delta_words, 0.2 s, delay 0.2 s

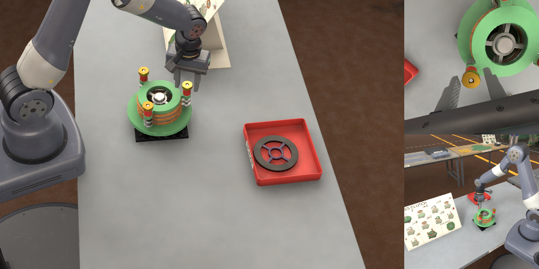R 24 1335 1285, 0 100 0, -97 0 24, 42. Base. Camera 2277, 4 77 64, 100 -5 0

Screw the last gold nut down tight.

R up 14 near 1 ccw 1 B500500500
